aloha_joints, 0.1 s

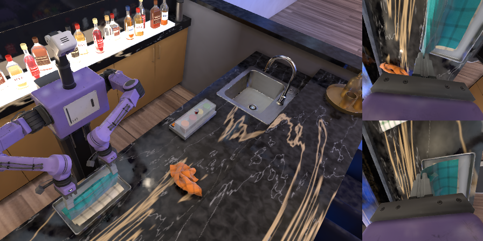R joints 132 66 58 111 54 105 98, 520 -352 186, 30 -22 -93, -95 -3 -30, 3. L joints 113 -5 80 71 68 99 -46, 521 -117 184, 30 1 -95, -95 0 -30, 3. Torso joints 804. Base. Camera 1121 -455 1261, -40 55 -73, 75 65 8
[1.978, -0.079, 1.396, 1.247, 1.192, 1.727, -0.795, 0.03, 2.307, 1.149, 1.016, 1.931, 0.934, 1.827, 1.708, 0.03, 0.804, 0.000, 0.000, 0.000]

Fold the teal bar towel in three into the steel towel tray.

[1.923, -0.099, 1.366, 1.189, 1.160, 1.663, -0.795, 0.00, 2.221, 1.117, 1.024, 1.880, 0.933, 1.711, 1.771, 0.03, 0.804, 0.000, 0.000, 0.000]
